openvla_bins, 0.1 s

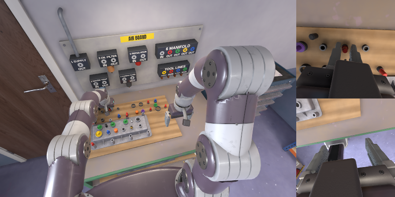R 142 111 690, 0 65 76, 97 -17 15, 94. L -275 70 1002, -3 42 91, 99 -8 7, 25. Base. Camera 850, 0 -65 -76

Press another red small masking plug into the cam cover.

128 128 128 128 128 128 255 128 128 128 128 128 128 0 128 128 128
